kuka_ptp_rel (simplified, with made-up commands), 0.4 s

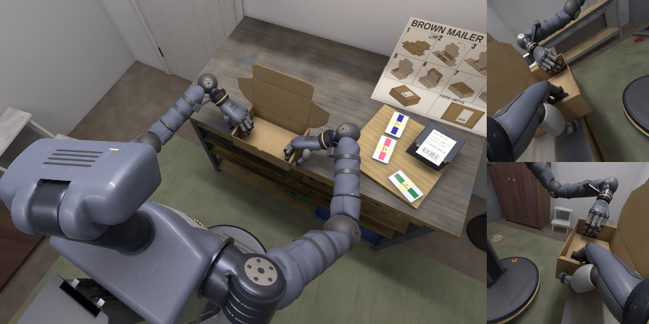R joints 46 25 -40 65 97 -98 -55, 490 -130 833, -48 15 -86, 3 99 15, 5, tips 20 39 123, 20 59 124, 4 59 124, -12 61 121, -28 63 109. L joints 38 21 -25 77 80 -94 -60, 516 110 834, -17 -18 -97, 0 98 -18, 37, tips 16 -20 124, 21 -72 125, 4 -73 125, -12 -73 121, -27 -85 110. Torso joints 670. Base. Camera 94 -258 1722, 32 29 -90, 49 -86 -11

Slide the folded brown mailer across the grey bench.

R: PTP_REL {A1 0.70, A2 -1.64, A3 -0.06, A4 -1.81, A5 -0.53, A6 1.19, A7 0.72}
R: GRIP(0.0)
R: SET_thumb({thumb_x 0.9, thumb_y 0.9, thumb_z -0.9})
R: SET_index({index_x 0.3, index_y -1.5, index_z -0.5})
R: SET_middle({middle_x -0.1, middle_y -1.3, middle_z -0.4})
R: SET_little({little_x 0.2, little_y -1.0, little_z 0.0})
L: PTP_REL {A1 0.20, A2 1.27, A3 0.65, A4 -0.06, A5 -1.54, A6 3.20, A7 -8.31}
L: GRIP(37.2)
L: SET_little({little_x 0.4, little_y 8.2, little_z -0.3})
